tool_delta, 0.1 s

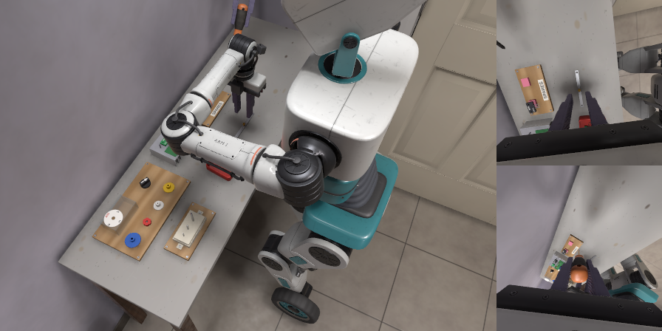R -32 877 1090, -22 84 -50, 98 19 -10, 33. L -21 1024 846, 0 100 0, 88 0 -48, 32. Base. Camera 1887, -1 85 53, 100 1 0

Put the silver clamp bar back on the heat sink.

R500500500500500500468 L499501526500500500492
